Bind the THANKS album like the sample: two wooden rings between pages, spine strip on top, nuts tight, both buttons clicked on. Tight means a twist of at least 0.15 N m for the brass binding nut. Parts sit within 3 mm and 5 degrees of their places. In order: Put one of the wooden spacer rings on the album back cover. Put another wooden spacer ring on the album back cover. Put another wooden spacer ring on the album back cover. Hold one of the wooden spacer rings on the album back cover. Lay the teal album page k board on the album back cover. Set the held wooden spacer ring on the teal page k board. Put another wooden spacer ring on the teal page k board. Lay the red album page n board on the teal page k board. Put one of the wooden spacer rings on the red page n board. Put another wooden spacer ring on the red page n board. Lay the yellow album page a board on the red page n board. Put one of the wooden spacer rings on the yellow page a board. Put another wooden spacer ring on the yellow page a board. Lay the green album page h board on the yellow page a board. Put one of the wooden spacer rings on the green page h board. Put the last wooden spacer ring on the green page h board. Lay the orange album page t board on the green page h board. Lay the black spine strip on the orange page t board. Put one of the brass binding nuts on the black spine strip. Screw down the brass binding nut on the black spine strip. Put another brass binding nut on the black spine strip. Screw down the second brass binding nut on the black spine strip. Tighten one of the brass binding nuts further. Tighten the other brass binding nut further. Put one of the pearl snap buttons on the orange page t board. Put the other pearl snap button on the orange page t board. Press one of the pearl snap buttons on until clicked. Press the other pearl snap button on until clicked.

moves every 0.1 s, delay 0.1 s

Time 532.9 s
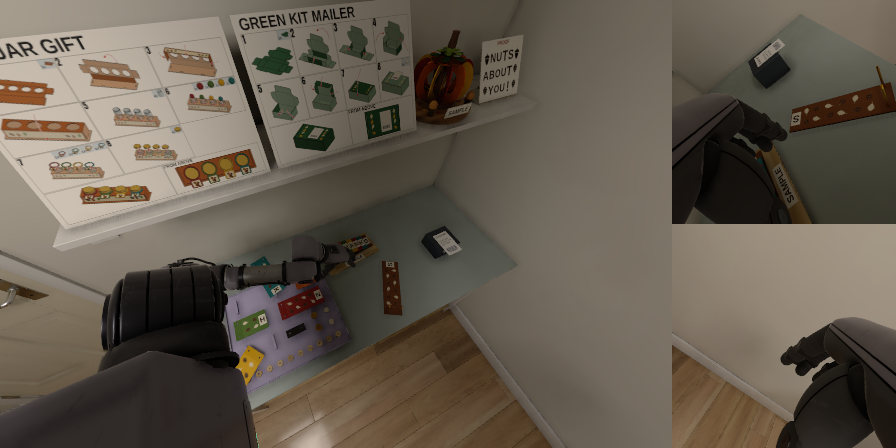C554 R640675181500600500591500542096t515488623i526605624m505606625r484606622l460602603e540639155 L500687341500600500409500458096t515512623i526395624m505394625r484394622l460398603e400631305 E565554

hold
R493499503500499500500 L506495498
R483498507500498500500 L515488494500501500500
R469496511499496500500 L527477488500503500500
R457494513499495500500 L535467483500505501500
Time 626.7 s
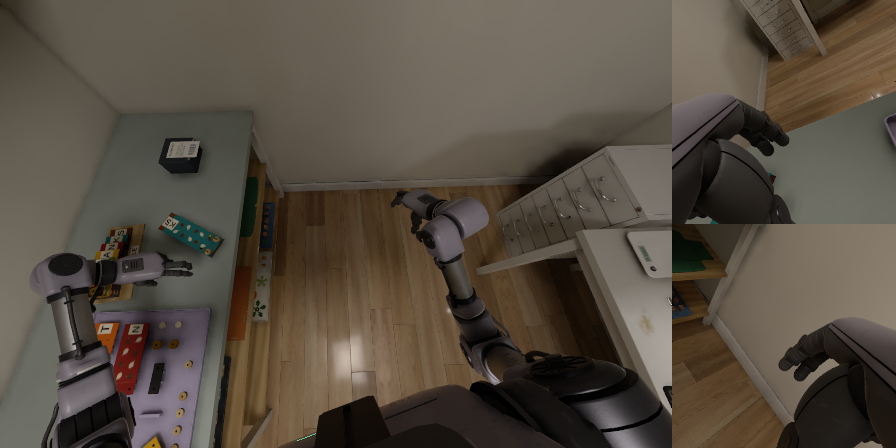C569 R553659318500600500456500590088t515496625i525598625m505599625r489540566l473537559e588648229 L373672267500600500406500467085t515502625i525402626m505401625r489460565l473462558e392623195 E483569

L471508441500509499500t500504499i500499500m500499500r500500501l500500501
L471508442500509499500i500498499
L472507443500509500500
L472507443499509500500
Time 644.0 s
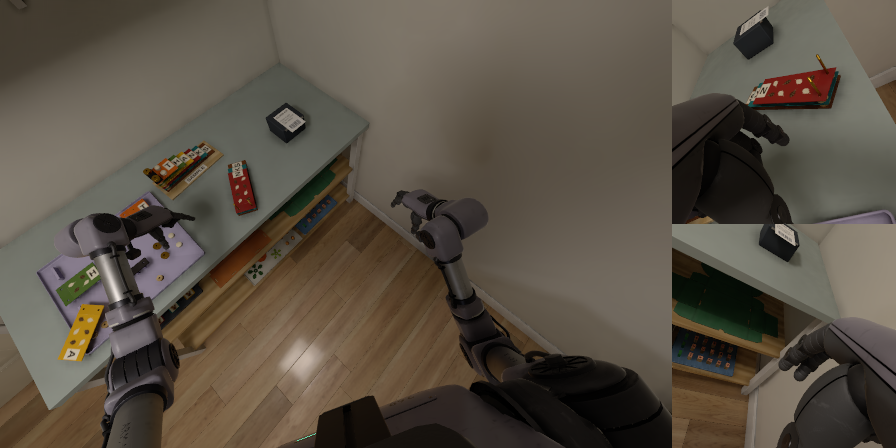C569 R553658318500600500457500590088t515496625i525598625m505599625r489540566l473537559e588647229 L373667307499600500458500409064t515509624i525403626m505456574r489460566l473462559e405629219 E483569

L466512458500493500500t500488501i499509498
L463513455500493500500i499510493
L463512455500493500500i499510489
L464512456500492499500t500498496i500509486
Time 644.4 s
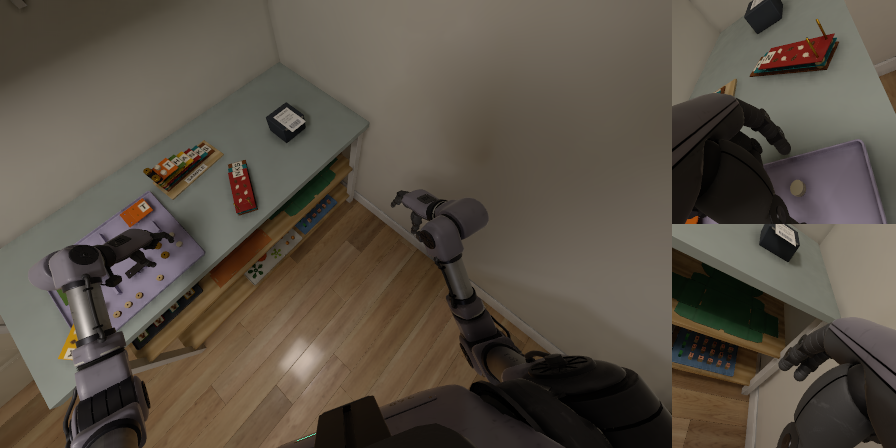C569 R553658318500600500457500590088t515496625i525598625m505599625r489540566l473537559e588647229 L356673287499600500469500405044t515496625i524419616m505456574r489460566l473462559e395626202 E483569

L463513455500492500500t500495492i499509491
L463513455500492500500t500492488i499509496
L463513455500492500500t500491486i499509499
L463513455500492500500t500490491i499505500
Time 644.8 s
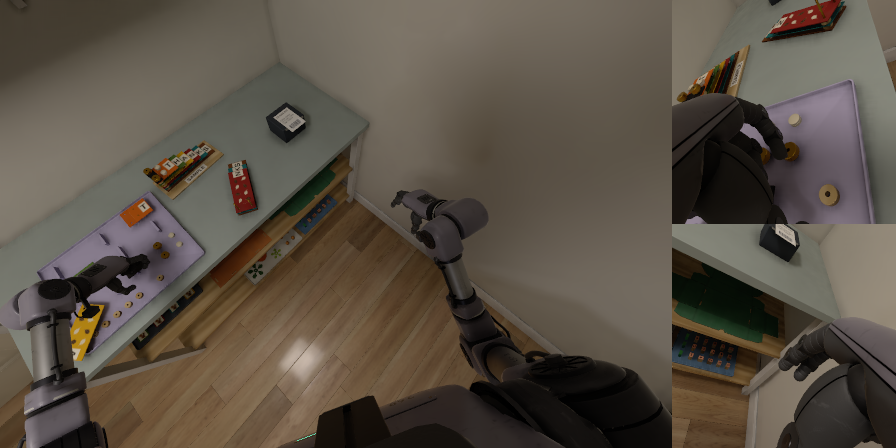C569 R553658318500600500457500590088t515496625i525598625m505599625r489540566l473537559e588647229 L343677271500600500478500402030t515487613i523429610m505456574r489460566l473462559e387618187 E483569

L463513455500493500500t500490495i500503500
L464512456500493500500t500493499
L466512459500493500500t500499499i499504499m500500499r500500499l500500499
L473513467500494500500t500501500i500501500m500501500r500501500l500501500
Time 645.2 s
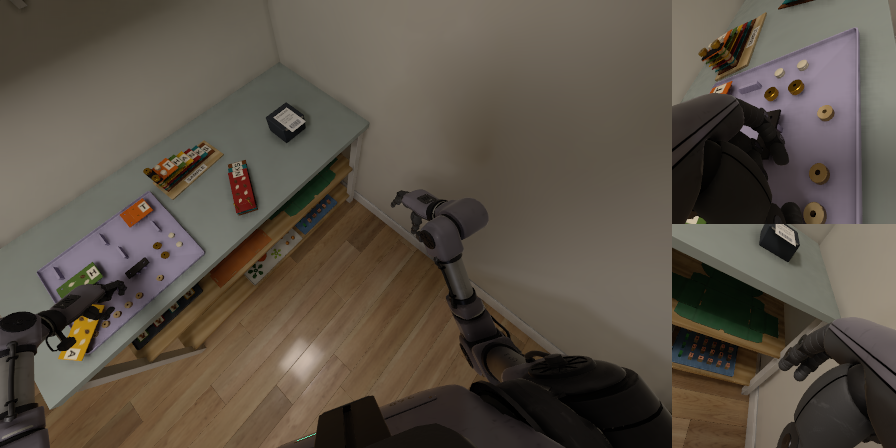C569 R553658318500600500457500590088t515496625i525598625m505599625r489540566l473537559e588647229 L329682253500600500488500401019t515478609i523433610m505456574r489460566l473462559e383611180 E483569

L482513478500496500500t500498500
L491509489t500499500i500499500m500500501
Lt501496499i500503499m500500499r500500499l500500499
Lt500498500i500499500m500499500r500499500l500499500
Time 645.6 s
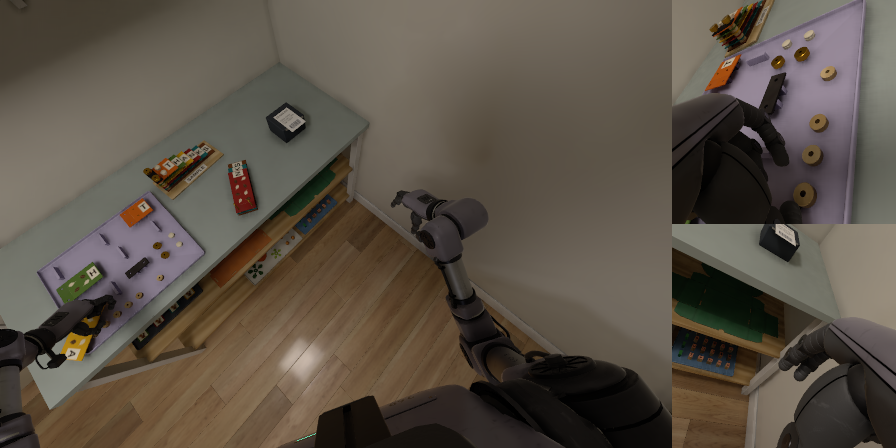C569 R553658318500600500457500590088t515496625i525598625m505599625r489540566l473537559e588647229 L324686247500600500492500400017t516477608i523434609m505457574r489460566l473463559e383611182 E483569

Lt500498500i500501500
Li500498500m500500501r500500501l500500501
Lt500499500i500499500
L500500501
hold
L500500501
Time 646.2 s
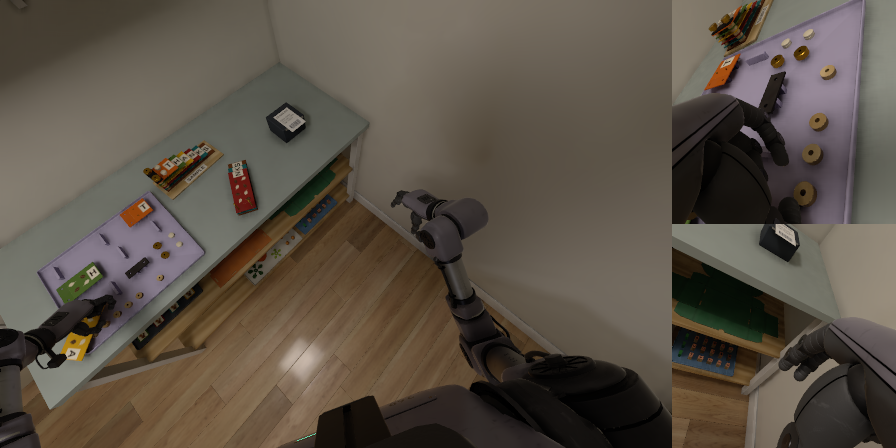C569 R553658318500600500457500590088t515496625i525598625m505599625r489540566l473537559e588647229 L324686247500600500492500400016t516475608i523433609m505456575r489460566l473463560e383611182 E483569

hold
hold
L499512501
L499523501
L501524502
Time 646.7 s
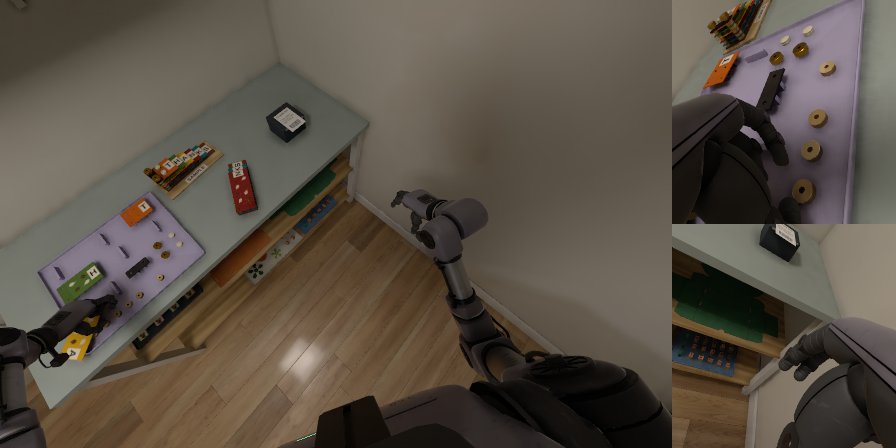C569 R553658318500600500457500590088t515496625i525598625m505599625r489540566l473537559e588647229 L323690248500600500492500400016t516475608i523433609m505456575r489460566l473463560e384613186 E483569

L501516501
hold
L500502499
hold
